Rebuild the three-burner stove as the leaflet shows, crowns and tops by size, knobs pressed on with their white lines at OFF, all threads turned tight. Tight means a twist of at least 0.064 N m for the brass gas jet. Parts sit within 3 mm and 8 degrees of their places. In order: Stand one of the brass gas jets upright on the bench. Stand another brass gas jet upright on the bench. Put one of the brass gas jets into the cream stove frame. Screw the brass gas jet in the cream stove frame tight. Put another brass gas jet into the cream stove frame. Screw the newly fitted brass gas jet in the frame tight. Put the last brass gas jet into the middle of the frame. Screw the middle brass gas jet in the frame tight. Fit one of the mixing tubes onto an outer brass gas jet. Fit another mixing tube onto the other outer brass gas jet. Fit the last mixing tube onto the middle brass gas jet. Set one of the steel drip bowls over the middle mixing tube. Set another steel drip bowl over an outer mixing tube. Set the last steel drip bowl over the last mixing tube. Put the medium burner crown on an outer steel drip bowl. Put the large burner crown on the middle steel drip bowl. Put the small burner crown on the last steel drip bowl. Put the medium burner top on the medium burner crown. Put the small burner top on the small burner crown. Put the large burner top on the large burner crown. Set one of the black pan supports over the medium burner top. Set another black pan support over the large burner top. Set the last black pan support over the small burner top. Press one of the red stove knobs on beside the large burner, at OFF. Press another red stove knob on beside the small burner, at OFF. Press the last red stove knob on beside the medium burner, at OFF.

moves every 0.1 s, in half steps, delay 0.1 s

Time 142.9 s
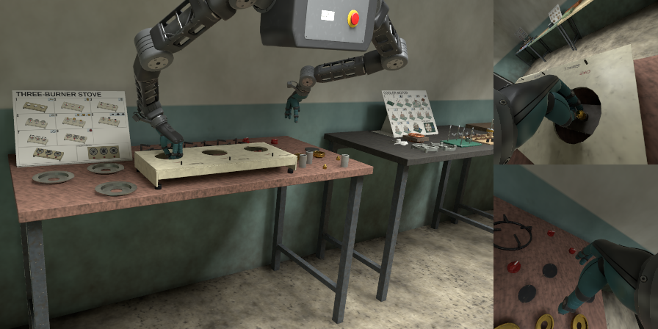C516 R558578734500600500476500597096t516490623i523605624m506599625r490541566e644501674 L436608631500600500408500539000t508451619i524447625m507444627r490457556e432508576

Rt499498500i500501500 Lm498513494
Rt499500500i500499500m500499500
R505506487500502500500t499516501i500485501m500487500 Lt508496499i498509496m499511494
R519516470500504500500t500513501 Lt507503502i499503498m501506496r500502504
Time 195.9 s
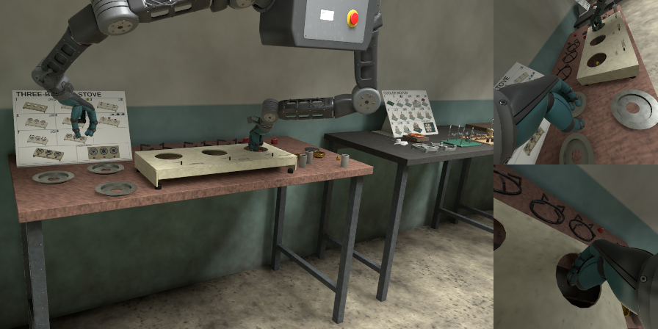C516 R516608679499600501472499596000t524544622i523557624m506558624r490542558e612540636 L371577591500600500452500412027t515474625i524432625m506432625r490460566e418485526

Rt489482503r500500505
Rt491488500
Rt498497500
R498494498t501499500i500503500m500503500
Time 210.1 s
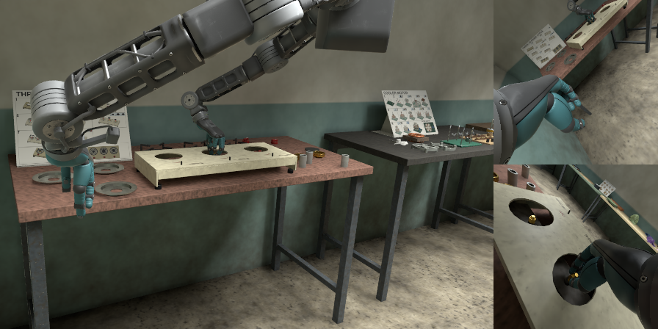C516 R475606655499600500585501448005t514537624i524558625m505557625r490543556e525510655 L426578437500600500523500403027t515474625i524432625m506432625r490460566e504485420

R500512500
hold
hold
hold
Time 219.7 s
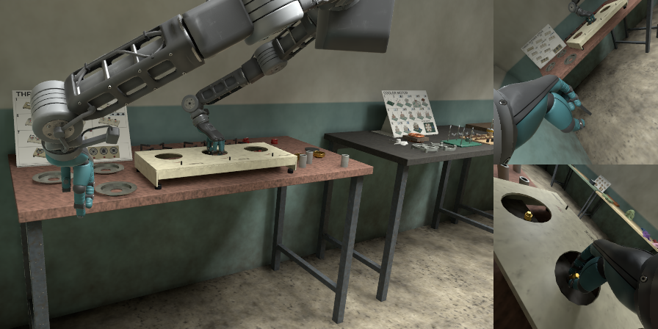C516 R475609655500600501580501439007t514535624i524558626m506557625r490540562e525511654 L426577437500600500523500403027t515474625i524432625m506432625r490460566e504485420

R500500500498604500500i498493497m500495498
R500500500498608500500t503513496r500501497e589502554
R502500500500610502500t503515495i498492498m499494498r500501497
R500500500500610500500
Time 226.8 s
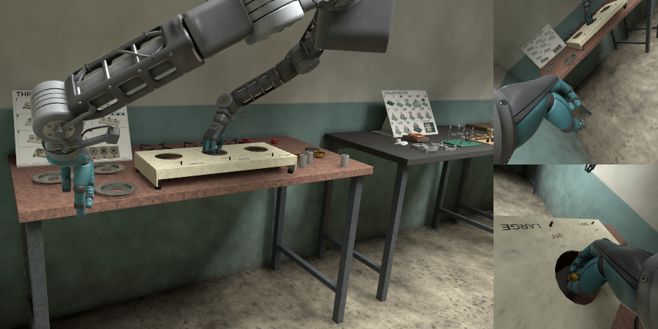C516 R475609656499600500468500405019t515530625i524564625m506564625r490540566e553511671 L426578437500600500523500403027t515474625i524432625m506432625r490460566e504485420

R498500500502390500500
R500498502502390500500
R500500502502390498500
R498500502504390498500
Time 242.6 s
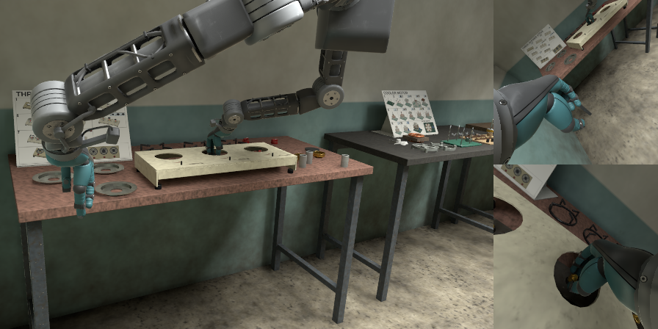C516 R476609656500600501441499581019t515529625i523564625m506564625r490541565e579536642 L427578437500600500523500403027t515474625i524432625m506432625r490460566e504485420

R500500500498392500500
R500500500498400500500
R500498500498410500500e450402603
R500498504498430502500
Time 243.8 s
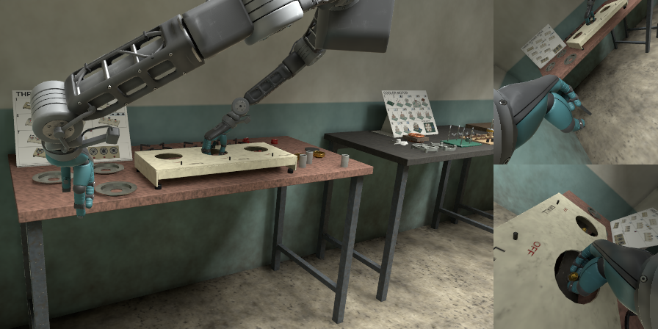C516 R476609656500600501409500458019t515530624i523564625m506564625r490540566e563501679 L426578437500600500523500403027t515474625i523432625m506432625r490460566e504485420

R498500496498432500500
R500500498498422500500
R498498500500410502500
R500498502500398502500
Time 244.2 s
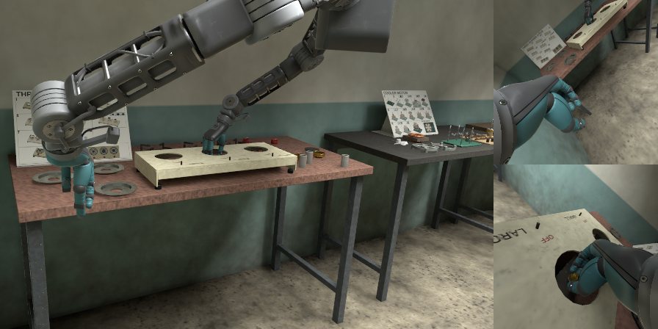C516 R475609656500600500441500420019t515530624i523564625m506564625r490540566e557509674 L426578437500600500523500403027t515474625i524432625m506432625r490460566e504485420

R498498500500390500500
R498500500502390500500
R498500500502390500500
R500500500502390498500
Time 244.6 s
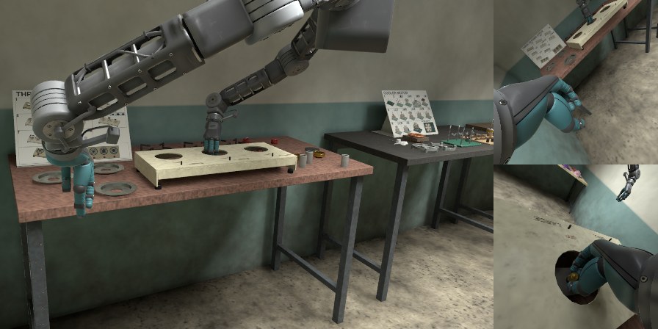C516 R475608656499600500501500400019t515530624i523564625m506564625r490540566e544512667 L426578437500600500523500403027t515474625i524432625m506432625r490460566e504485420

R500500500502390498500
R498500502504394500500
R500500504504416500500
R500500502504442500500
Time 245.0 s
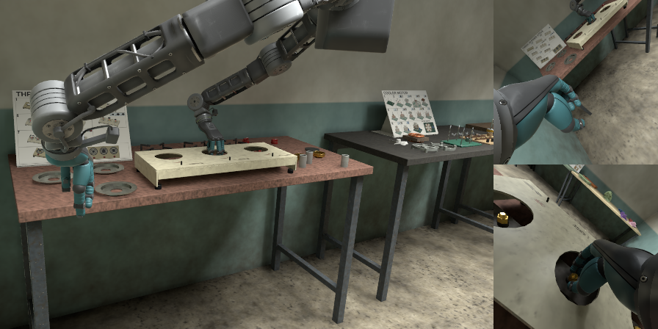C516 R475608655499600499568500427019t515530624i523564625m506564625r490540566e527512656 L426577437500600500523500403027t515474625i524432625m506432625r490460566e504485420

R500500502502472500500
R500500500502490500500
R500500502
Rt500505500i500496500m500495500
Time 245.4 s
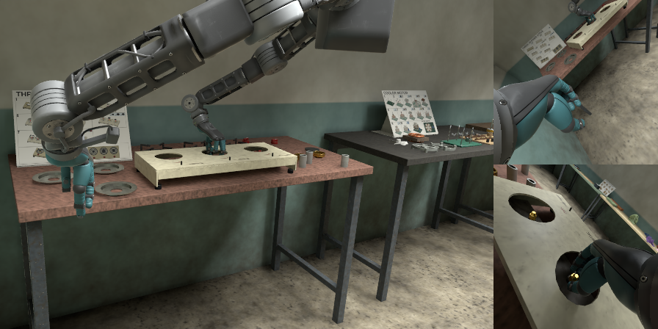C516 R475608655499600500585500447019t515530624i523564625m506564625r490540566e524511654 L426578437500600500523500403027t515474625i524432625m506432625r490460566e504485420

hold
Rt500505500m500495500
Rt500505500i500496500m500500499
Rt499500500
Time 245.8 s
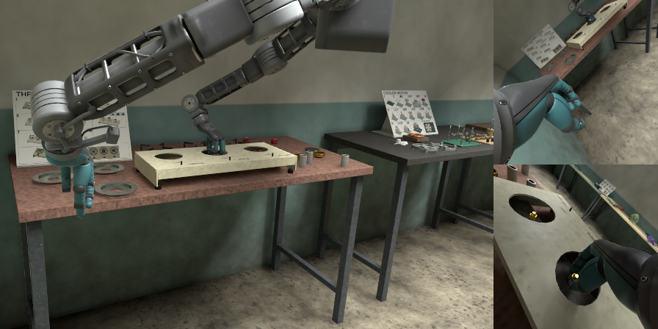C516 R475608655499600500585501447012t515534625i523560625m506560626r490540566e524511654 L426578437500600500523500403027t515474625i524432625m506432625r490460566e504485420

hold
Rt501509497i500498499m500494499r500500499
Rt502516495i499496498m499491498r500500497
R500500500500502500500t502515495m499493498
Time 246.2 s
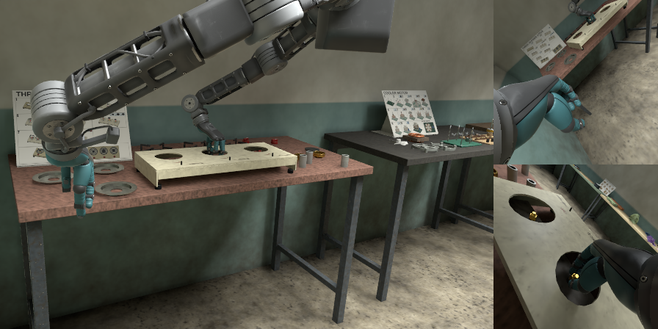C516 R475608655499600500585501447009t515535624i524558625m507560625r490540566e524511654 L426578437500600500523500403027t515474625i524432625m506432625r490460566e504485420

R500500500500514500500t502515495i499495498m499493497r500500497e498494504
R500500500500534500500i499494498m500493497r500500497
R502500500500566500500t501516494
R502502500500592500500i498493498m500493497r500500497
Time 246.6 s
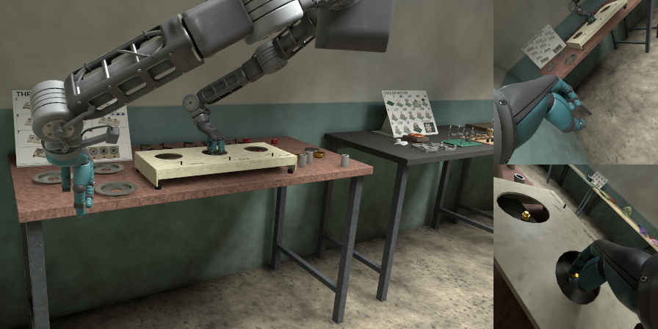C516 R475609656499600501576501435007t516537624i524558625m506559625r490540562e524510654 L426577437500600500523500403027t515474625i524432625m506432625r490460566e504485420

R502500500500606500500t501516494m500493497r500501497
R502500498498610500500t501518493i498492497m500492496
R502500498498612500500t501519492i498491496m500491496r500501497e601498557
R500500498498608500500r500501498
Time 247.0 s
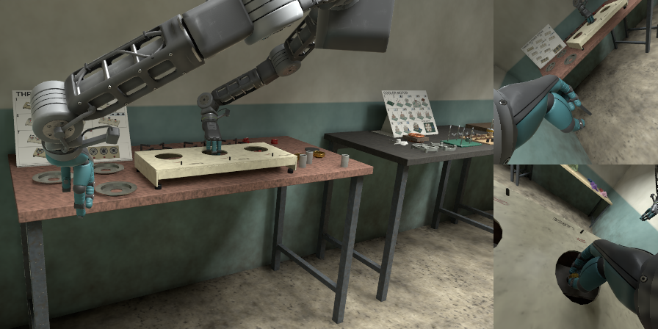C516 R475609656500600501514501401007t516537624i523558625m506558625r490541558e538512663 L426578437500600500523500403027t515474625i524432625m506432625r490460566e504485420

R500500498500584500500
R498500498500564502500r500501499
R498500500500570502500
R498500500500588502500e560476531
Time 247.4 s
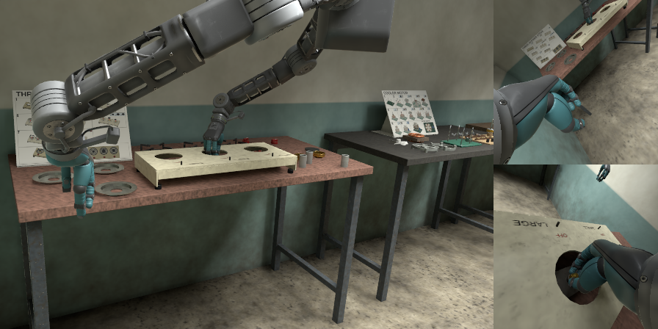C516 R476609656500600501459501409006t516537624i523558624m506558625r490542556e554511671 L427578437500600500523500403027t515474625i524432625m506432625r490460566e504485420

R498500500498580500500
R498500500498558500500e521472522
R496500500500544500500t500516495i499493498m500493497r500501499
R496500502502542500500t501518493i499492497m500492496
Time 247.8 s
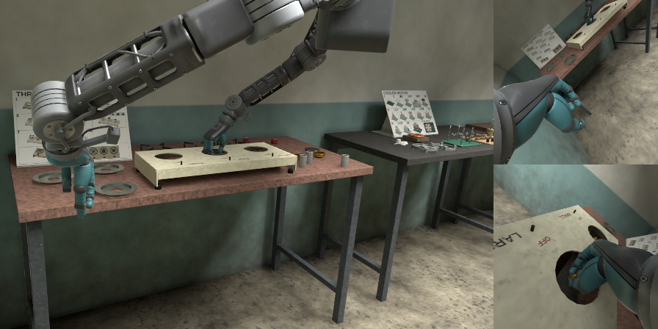C516 R476609655500600500420500439007t515537624i523558624m506558625r490542556e563506676 L427578437500600500523500403027t515474625i524432625m506432625r490460566e504485420

R496502504502542500500t502520492
R496502504500542500500i498492497e510496503
R496500502500540500500t504520492e525516493
R496500502500538500500
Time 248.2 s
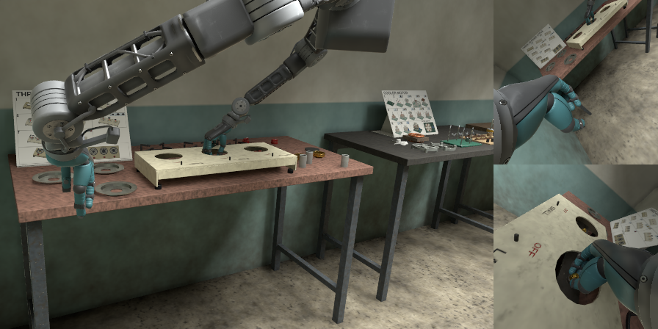C516 R476609655500600500407500464006t512537624i524558624m506558624r490543555e564502679 L427578437500600500523500403027t515474625i524432625m506432625r490460566e504485420

R496500502502538500500t507520493e543544473
R496500502502538500500
R496500502502540500500
R494500503502540500500e541554455
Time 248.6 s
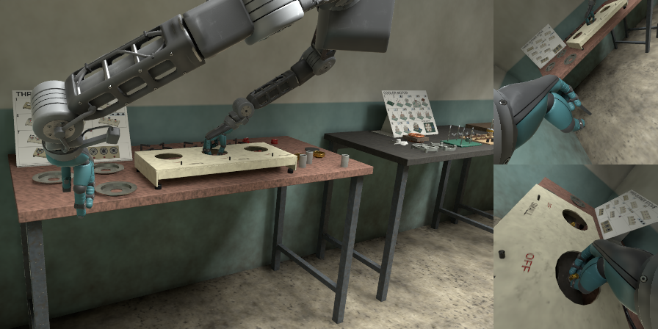C516 R476608655500600499401500489007t511536624i523557624m506558624r490543555e572509675 L427578437500600500523500403027t515474625i524432625m506432625r490460566e504485420

R496500502502540500500t510521492
R496500504502528502500
hold
R496500504502504500500
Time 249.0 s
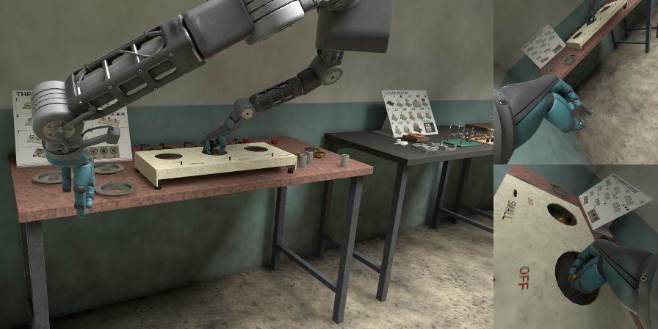C516 R476609655499600499401499511006t510536624i523557624m506558624r490543555e579518667 L427578437500600500523500403027t515474625i524432625m506432625r490460566e504485420

Rt512521492m499491496
hold
R498500502502508500500
R498500502502522500500t513521492i498492497m500492497
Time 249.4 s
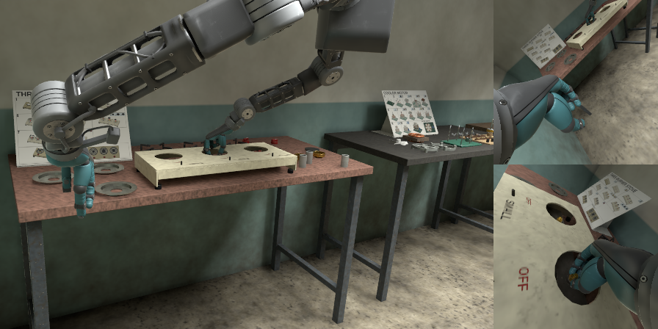C516 R476608655499600500401499511006t511536624i524557624m506557624r490543555e579518666 L427578437500600500523500403027t515474625i523432625m506432625r490460566e504485420

R496500498500544500500
R496500498500572500500i498489496m500497499
R496500500500592500500
R496500502502600500500e485574377
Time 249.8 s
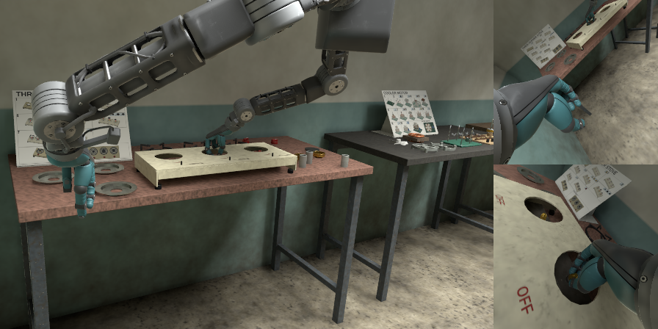C516 R476608655499600499411499545005t516536624i524557624m505556624r490543555e583526657 L427578437500600500523500403027t515474625i524432625m506432625r490460566e504485420

R496500504502592498500
R496500504502570498500t507521491i497492497m500493497
R499500506502546498500
R503500508502522498500t500515495i498496499m500490496
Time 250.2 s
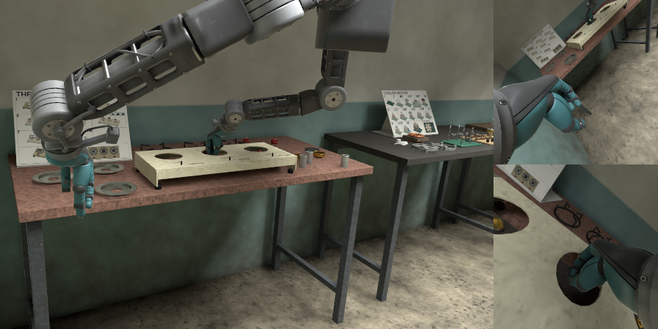C516 R475608655499600500449500586000t524543622i523554623m505558625r490543555e578539634 L426577437500600500523500403027t515474625i524432625m506432625r490460566e504485420

Rt493513495
Rt493513495i499494498
Rt493514494i499493497m500492496
Rt496513494m500492496
Rt494507497i500496498m500496497r500499502
Rt492495501i501503500m501503500r500499505
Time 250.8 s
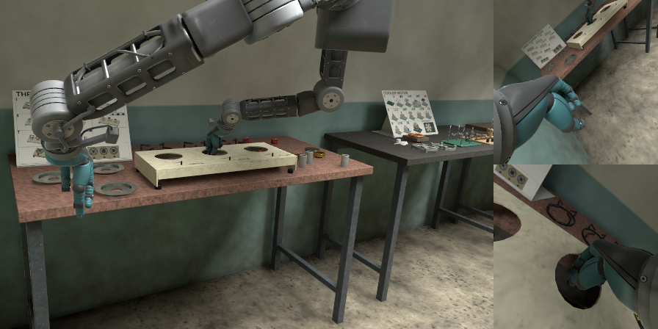C516 R474608655499600500452499588000t524545622i522555624m505555624r490543555e577539633 L426577437500600500523500403027t515474625i524432625m506432625r490460566e504485420

Rt491485502i501508501m501509501r500497509
Rt490483502i501509501m501509501r500499507
Rt489482502m500508501r500499505
Rt488485502m500503500r500500503
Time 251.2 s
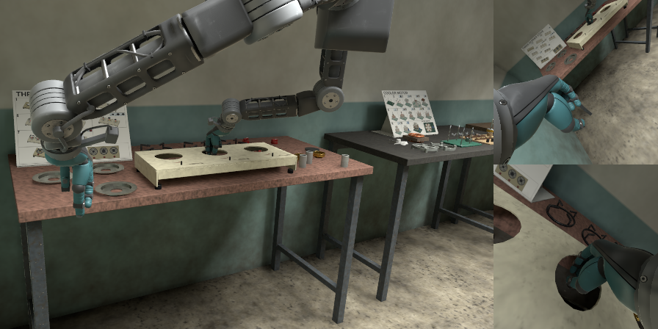C516 R474608655498600500452499588015t521533623i524563625m506564625r490541564e577539633 L426577437500600500523500403027t515474625i524432625m506432625r490460566e504485420

Rr500499502
R500498500t500498500i500503500m500502500
R500478500t503501500m500503500
R502454500t503502500
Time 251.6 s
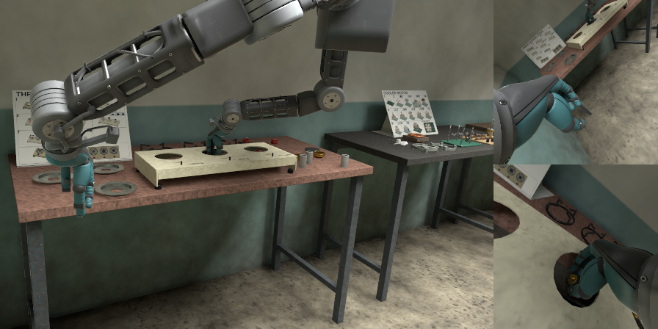C516 R475608655499600500452500588028t512524624i524566625m506566625r490540566e577539633 L426577437500600500523500403027t515474625i524432625m506432625r490460566e504485420

R500432500500502500500t502502500m500501500
R502426502500506500500t501496500i500506500m500505500
R517436504500516500500t501492500i500509500m500508500e510498503
R535454508500528498500
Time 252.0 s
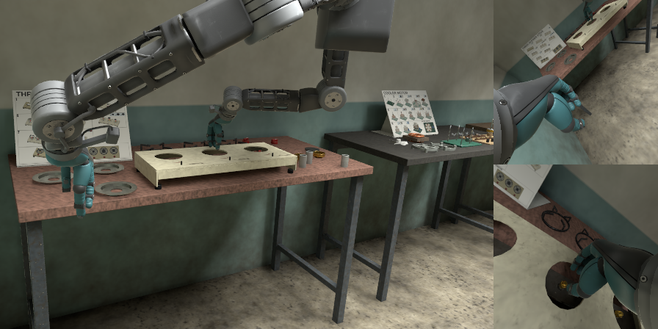C516 R476595656499600500455499589032t515524624i524570625m506570625r490540566e579539634 L426578437500600500523500403027t515474625i524432625m506432625r490460566e504485420

R568476516500534498500
R593492523500536500500
R612502527500536500500
R614504529500536500500e578484481
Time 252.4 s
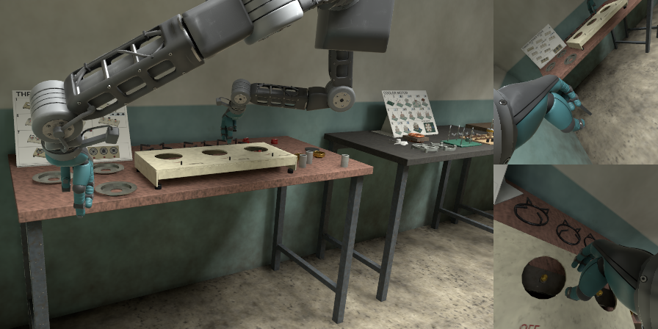C516 R490590659499600500476500597044t515518624i524577625m506576625r490540566e587538632 L426578437500600500523500403027t515474625i524432625m506432625r490460566e504485420

R612504529500534498500e576480481
R614504529500534498500e574478477
R614504527500536498500e569476472
R612504527500536500500e567474470
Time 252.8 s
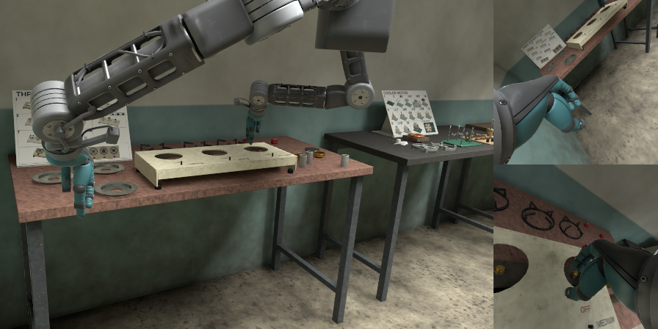C516 R513591665499600500500500600044t515517624i524577625m506576625r490540566e602535628 L426578437500600500523500403027t515474625i524432625m506432625r490460566e504485420

R612504529502536500500e563472466
R612504529502534498500e558472465
R614504527500534498500e554470463
R612504527500534500500e550468466
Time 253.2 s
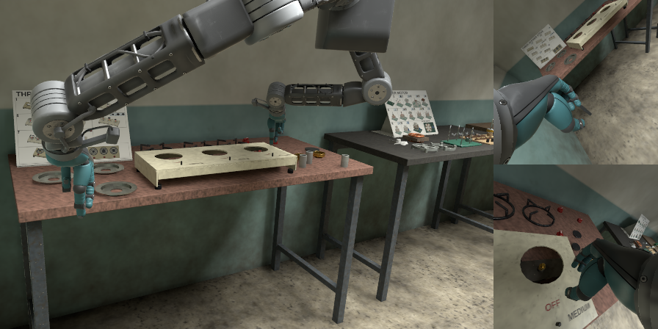C516 R538592672499600500527500596044t515517624i524577625m506576625r490540566e618527619 L426578437500600500523500403027t515474625i523432625m506432625r490460566e504485420

R614504529500536500500e553458490
R612504529500536498500e550456496
R608504530500534498500e541462489
R602510524500534500500e538464496
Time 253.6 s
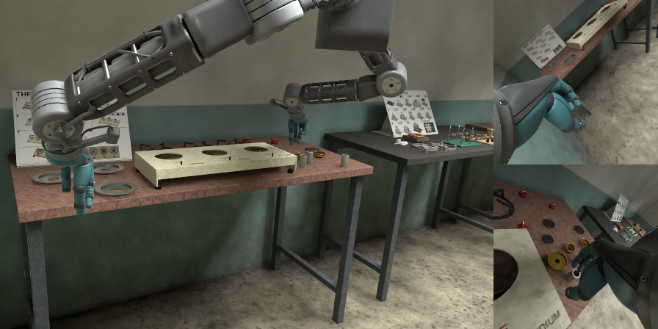C516 R558592677499600500547500588044t515517624i524577625m506576625r490540566e626521618 L427578437500600500523500403027t515474625i524432625m506432625r490460566e504485420

R572524516500534500500e517482504
R540532511502530498500e493508505
R508526503500520500500
hold
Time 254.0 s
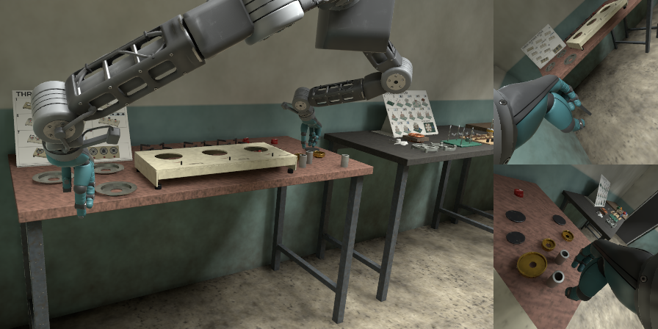C516 R571597680499600500565500576044t515517624i524577625m506576625r490540566e630518617 L426578437500600500523500403027t515474625i524432625m506432625r490460566e504485420

R502500500
hold
hold
hold
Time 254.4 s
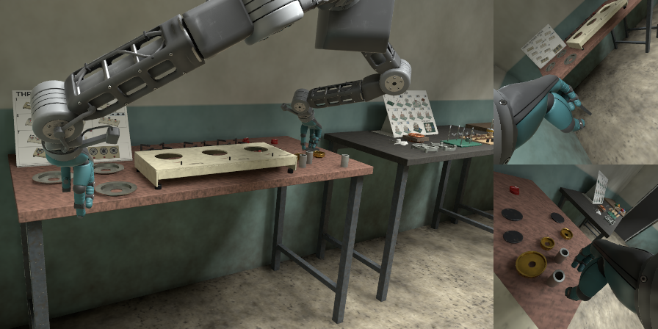C516 R571598680499600500566501575044t515517624i524577625m506576625r490540566e629519616 L426577437500600500523500403027t515474625i524432625m506432625r490460566e504485420

R492516515
R483534526
R481544528502498500500
R486544520
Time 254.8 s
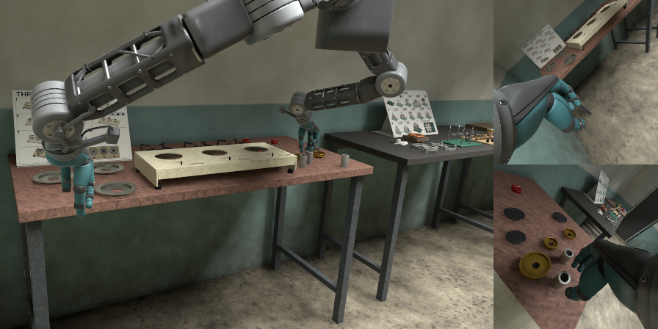C516 R569602683499600500566501575044t515517624i524577625m506576625r490540566e626521618 L426578437500600500523500403027t515474625i524432625m506432625r490460566e504485420

R495542511
R496538504e485510510
R500524502
hold
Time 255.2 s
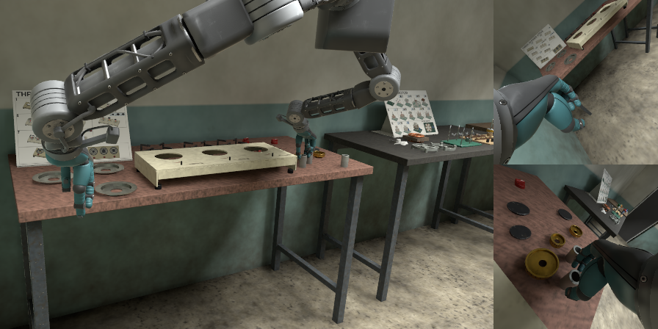C516 R567610685499600501566500575044t515517624i524577625m506576625r490540566e621525621 L426577437500600500523500403027t515474625i524432625m506432625r490460566e504485420

R500500500
Rt500506500i500495500m500495500
hold
hold
Rt500504500i500496500m500495500
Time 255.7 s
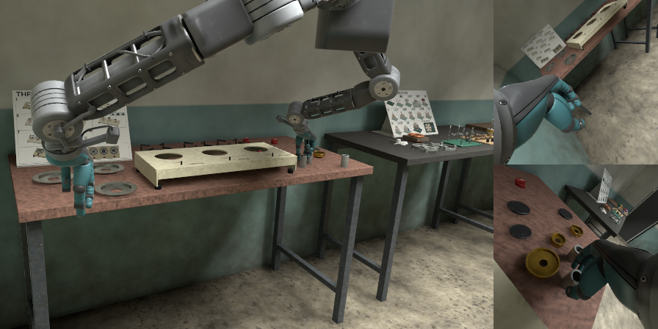C516 R567610685499600501566500575037t515521624i524573625m506573625r490540566e621525621 L426578437500600500523500403027t515474625i524432625m506432625r490460566e504485420

Rt500504500i500496500m500495500
Ri500496500
Rt500504500i500496500m500498500
Rt500499500i500496500m500501500
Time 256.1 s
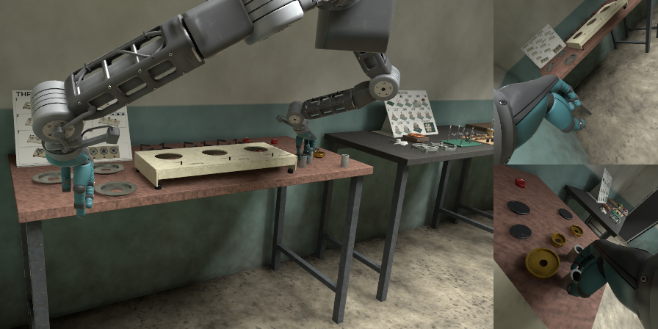C516 R567610685499600501566500575028t515525624i524568625m506568625r490540566e621525621 L426578437500600500523500403027t515474625i524432625m506432625r490460566e504485420

Ri500496500
Rt500503499i499500500m500498499
Rt501511497i499498499m500495498r500500498
Rt501513497i499498499m500494498r500500497
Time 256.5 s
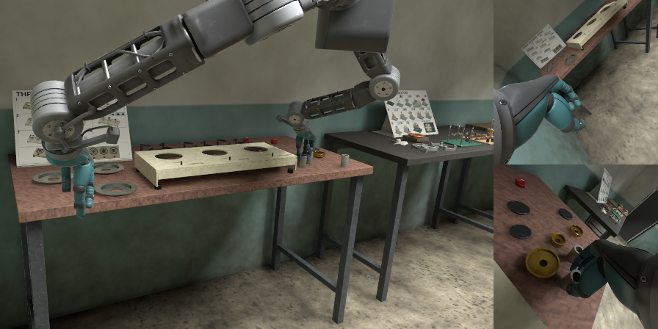C516 R567610685499600501566500575028t515525624i524566625m506568625r490540566e621525621 L426578437500600500523500403027t515474625i524432625m506432625r490460566e504485420

R500496500t500510498m500496499
R500474500t500510498i499495499m500495499r500500497
R500446498t500511498i499494499m500493498r500500497
R494416497
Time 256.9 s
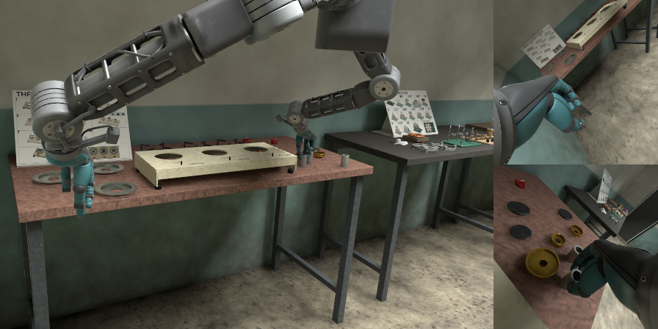C516 R567609685499600501566500575025t515527624i524567625m506568625r490540563e622524621 L426577437500600500523500403027t515474625i524432625m506432625r490460566e504485420

R483402494t501512497r500500497e521480506
R460408487500490498500t501514496i499493498m499492497
R439428477500480498500t501516496r500501497
R415458466498472500500i499492498m500491497
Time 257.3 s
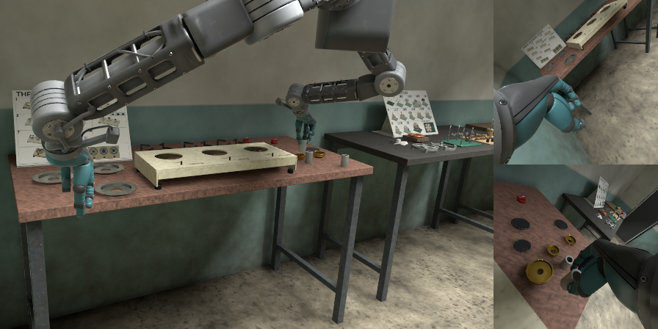C516 R562589683500600501563499578025t515527624i523566625m506567625r490540559e626521622 L427578437500600500523500403027t515474625i524432625m506432625r490460566e504485420

R403478461500468500500r500501498e472516534
R395492460500466500500r500501499e462522539
R395496460500466500500e454526540
R395500460498466500500e448530534
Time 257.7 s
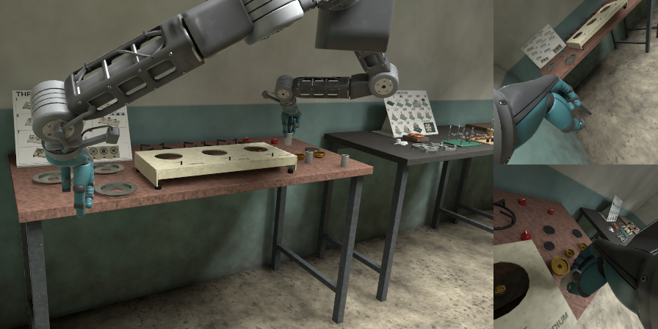C516 R546585676500600501547499588024t515527624i524566625m507567625r490541557e621523627 L426578437500600500523500403027t515474625i524432625m506432625r490460566e504485420

R395500460500466500500t501516495i499493498r500501499e441528531
R395500460500468500500e437528528
R394500458500468500500e435528526
R392500458498466502500e432528522
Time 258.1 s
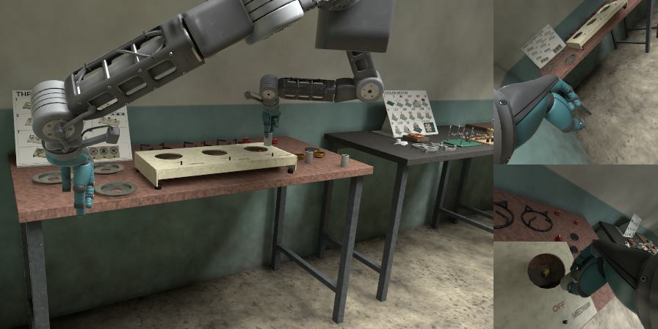C516 R525585668500600501525499597024t515527624i524566625m507567625r490543556e609529633 L426577437500600500523500403027t515474625i524432625m506432625r490460566e504485420

R392500458498466502500e430524518
R395500460500468500500e425522515
R394498458500468500500e423520511
R394498458498466500500e422518507
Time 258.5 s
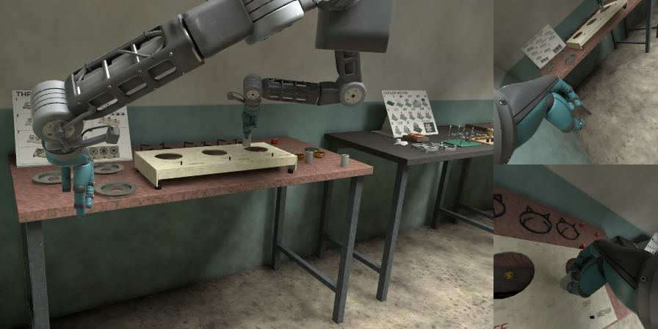C516 R503585660500600501503499600024t515527624i524566625m507567625r490543556e595534637 L426577437500600500523500403027t515474625i524432625m506432625r490460566e504485420

R394500458498466502500e424514503
R395500460500468502500e422510501
R394500458500468500500
R394498458500466500500
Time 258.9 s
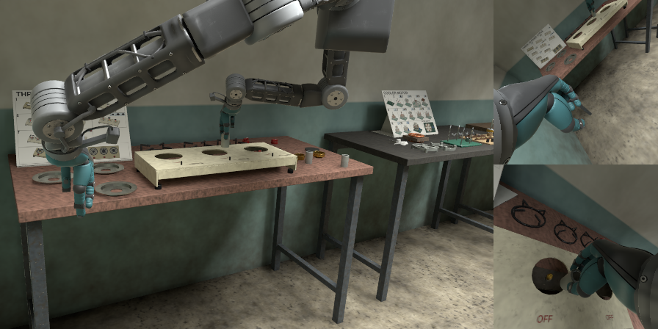C516 R482585651500600501480499598024t515527624i524566625m507567625r490543556e579537638 L426577437500600500523500403027t515474625i524432625m506432625r490460566e504485420

R394498458498466500500
R395498460498468502500
R395500460498468502500
R394500458500466502500
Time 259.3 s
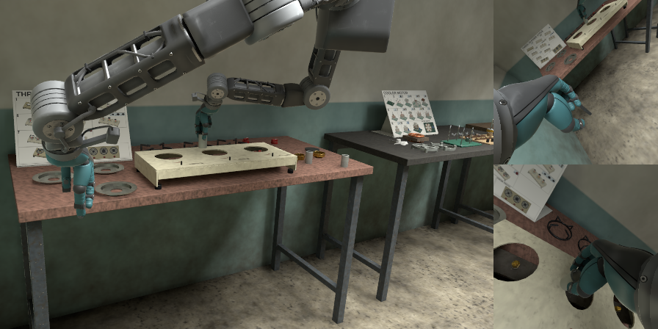C516 R461585643500600501458500591024t515527624i524566625m507567625r490543556e562538636 L426578437500600500523500403027t515474625i524432625m506432625r490460566e504485420

R396500458500466500500e418484491
R405502463500468500500
R418504469500468502500
R452512482500468502500
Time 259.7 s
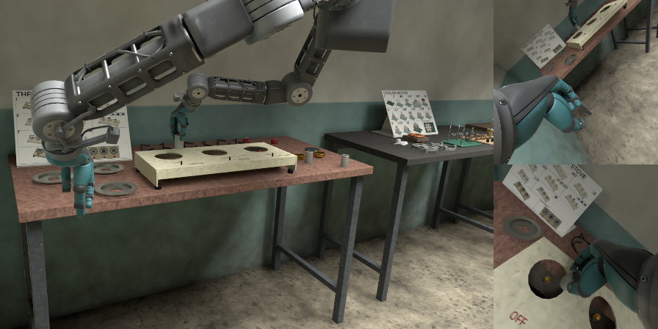C516 R441585634500600501439500579024t515527624i524566625m507567625r490543556e546535634 L426577437500600500523500403027t515474625i524432625m506432625r490460566e504485420

R479514490498472500500
R500512500498482500500
hold
hold
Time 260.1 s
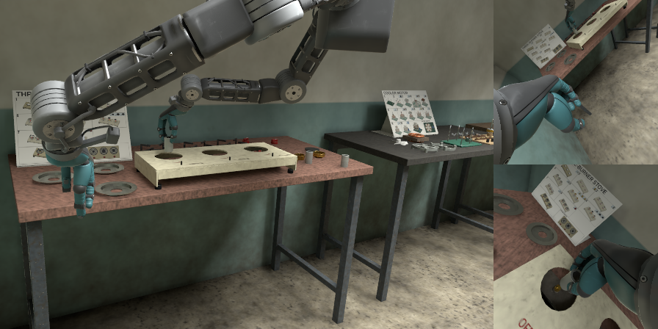C516 R434587632500600501425500566024t515527624i524566625m507567625r490543556e542534634 L427578437500600500523500403027t515474625i524432625m506432625r490460566e504485420

hold
R500500502
R500510500
R500530498
R500548496502500502500
